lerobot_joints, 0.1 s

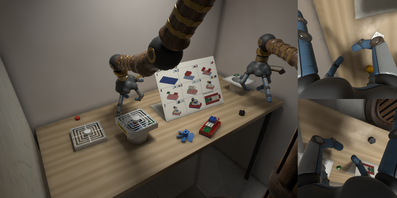R joints 0 -12 28 104 6 -93 -90, 391 -454 870, 0 0 -100, 45 89 0, 41, tips 0 -30 163, 146 0 158, 0 30 163, -143 0 160. L joints 1 29 -3 46 22 -64 23, 773 148 829, 19 -32 -93, -87 -49 0, 42, tips 0 31 163, 143 0 160, 0 -31 163, -147 -1 156. Torso joints 638. Base. Camera -142 609 1432, 73 -46 -51, -54 -84 -2
{"right_j1.pos": 0.5, "right_j2.pos": -12.3, "right_j3.pos": 27.6, "right_j4.pos": 104.3, "right_j5.pos": 5.5, "right_j6.pos": -93.0, "right_j7.pos": -90.2, "right_grip.pos": 21, "right_thumb_x.pos": 0.0, "right_thumb_y.pos": -30.4, "right_thumb_z.pos": 162.8, "right_index_x.pos": 145.6, "right_index_y.pos": 0.1, "right_index_z.pos": 157.5, "right_middle_x.pos": 0.0, "right_middle_y.pos": 30.5, "right_middle_z.pos": 162.8, "right_ring_x.pos": -143.4, "right_ring_y.pos": -0.1, "right_ring_z.pos": 159.9, "left_j1.pos": 1.4, "left_j2.pos": 28.5, "left_j3.pos": -3.3, "left_j4.pos": 46.2, "left_j5.pos": 22.2, "left_j6.pos": -64.4, "left_j7.pos": 23.2, "left_grip.pos": 22, "left_thumb_x.pos": 0.0, "left_thumb_y.pos": 30.5, "left_thumb_z.pos": 163.0, "left_index_x.pos": 143.0, "left_index_y.pos": 0.1, "left_index_z.pos": 160.2, "left_middle_x.pos": -0.4, "left_middle_y.pos": -31.1, "left_middle_z.pos": 163.3, "left_ring_x.pos": -147.1, "left_ring_y.pos": -0.5, "left_ring_z.pos": 155.9, "t1.pos": 638.1, "forward.pos": 0.0, "left.pos": 0.0, "turn_left.pos": 0.0}

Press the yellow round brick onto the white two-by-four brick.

{"right_j1.pos": 0.5, "right_j2.pos": -12.3, "right_j3.pos": 27.6, "right_j4.pos": 104.3, "right_j5.pos": 5.5, "right_j6.pos": -93.0, "right_j7.pos": -90.2, "right_grip.pos": 21, "right_thumb_x.pos": 0.0, "right_thumb_y.pos": -30.3, "right_thumb_z.pos": 163.1, "right_index_x.pos": 145.1, "right_index_y.pos": 0.1, "right_index_z.pos": 158.0, "right_middle_x.pos": 0.0, "right_middle_y.pos": 30.6, "right_middle_z.pos": 162.7, "right_ring_x.pos": -147.3, "right_ring_y.pos": -0.1, "right_ring_z.pos": 156.0, "left_j1.pos": -0.9, "left_j2.pos": 29.6, "left_j3.pos": -2.4, "left_j4.pos": 44.2, "left_j5.pos": 21.0, "left_j6.pos": -61.0, "left_j7.pos": 31.0, "left_grip.pos": 21, "left_thumb_x.pos": 0.0, "left_thumb_y.pos": 30.7, "left_thumb_z.pos": 163.0, "left_index_x.pos": 147.1, "left_index_y.pos": 0.1, "left_index_z.pos": 156.2, "left_middle_x.pos": -0.3, "left_middle_y.pos": -31.2, "left_middle_z.pos": 163.2, "left_ring_x.pos": -145.1, "left_ring_y.pos": -0.5, "left_ring_z.pos": 157.9, "t1.pos": 638.1, "forward.pos": -0.1, "left.pos": -0.1, "turn_left.pos": 0.0}
